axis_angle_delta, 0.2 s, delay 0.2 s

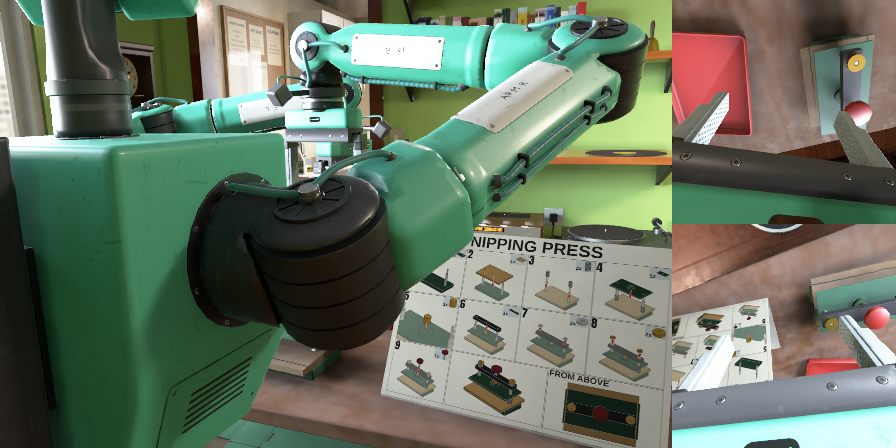R 423 -36 364, 0 0 -100, 0 100 0, 110. L 650 55 304, 0 0 -100, -95 32 0, 110. Base. Camera -284 -470 483, 84 50 -21, 50 -86 -3

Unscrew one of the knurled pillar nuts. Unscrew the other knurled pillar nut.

right position: 0.0 0.0 0.0; rotation: -0.84 -0.52 -0.17 0.1
left position: 0.0 0.0 0.0
base: -2.5 9.6 -8.7
